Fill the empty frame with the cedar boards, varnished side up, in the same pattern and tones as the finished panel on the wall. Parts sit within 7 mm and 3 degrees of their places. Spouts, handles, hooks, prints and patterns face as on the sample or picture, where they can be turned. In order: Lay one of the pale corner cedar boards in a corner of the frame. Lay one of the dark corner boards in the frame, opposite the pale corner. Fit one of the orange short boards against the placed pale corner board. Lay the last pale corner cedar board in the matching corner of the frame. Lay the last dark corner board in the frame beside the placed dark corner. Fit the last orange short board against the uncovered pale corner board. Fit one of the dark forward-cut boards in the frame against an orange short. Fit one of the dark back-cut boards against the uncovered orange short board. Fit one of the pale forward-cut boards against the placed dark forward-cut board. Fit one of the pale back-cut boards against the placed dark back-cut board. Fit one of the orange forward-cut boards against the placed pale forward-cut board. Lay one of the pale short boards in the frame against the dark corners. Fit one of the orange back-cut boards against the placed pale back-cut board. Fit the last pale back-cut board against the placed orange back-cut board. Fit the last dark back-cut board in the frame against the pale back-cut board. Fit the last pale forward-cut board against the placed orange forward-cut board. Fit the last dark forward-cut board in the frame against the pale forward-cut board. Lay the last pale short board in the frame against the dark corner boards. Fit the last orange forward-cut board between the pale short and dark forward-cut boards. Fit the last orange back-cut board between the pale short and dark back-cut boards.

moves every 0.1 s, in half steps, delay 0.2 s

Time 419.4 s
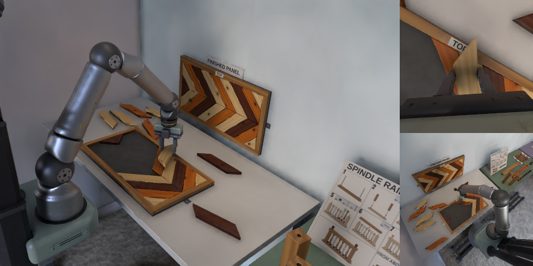C529 R476711585501600500593499464043e431594533

R411498521500566500500
R407500523500566500500
R410500523500564500500
R412500522500564500500
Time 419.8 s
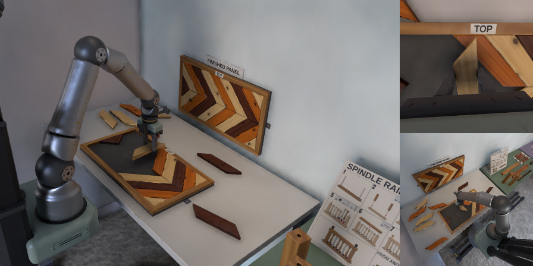C529 R456711590500600500564500423043e419591535

R409500522500566500500
R409502522501566502500
R412504522501564502500
R418508521500560500500
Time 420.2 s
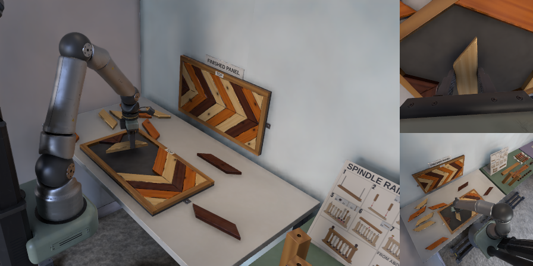C529 R436712595500600500520500402043e408590536

R427514520500554500500
R451516513500536500500
R474514505500518500500
R491508501501508502500
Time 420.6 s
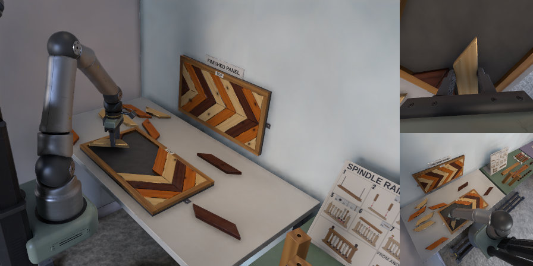C529 R420714598500600500482500402043e399591538

hold
hold
hold
R500510500498502501500
